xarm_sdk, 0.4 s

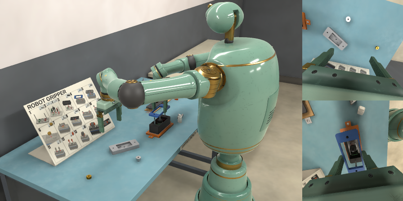R 387 15 122, 1 -1 -100, -100 -2 -1, 55. L 431 361 187, 1 0 -100, 0 100 0, 110. Base. Camera -373 1303 845, 49 -77 -41, -85 -53 -2
right.set_servo_cartesian([386.5, 15.0, 122.4, -179.5, -0.8, -88.6])
right.set_gripper_position(423)
left.set_servo_cartesian([430.8, 360.8, 186.7, -180.0, 0.4, 180.0])
left.set_gripper_position(850)
base.move(0.0, 0.0, 0.0)

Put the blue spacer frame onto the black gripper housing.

right.set_servo_cartesian([386.0, 15.1, 113.5, -179.7, -0.8, -88.6])
right.set_gripper_position(342)
left.set_servo_cartesian([430.9, 360.6, 186.8, -180.0, 0.4, 179.9])
